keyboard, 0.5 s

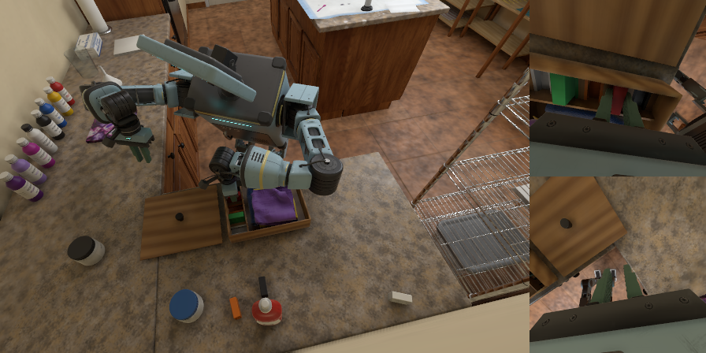R -462 669 563, -5 99 -16, -99 -2 17, 22. L -161 813 486, 0 100 0, -18 0 98, 19. Base. Camera 1763, -4 82 57, 100 5 0

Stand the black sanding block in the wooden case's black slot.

L> r8 z15
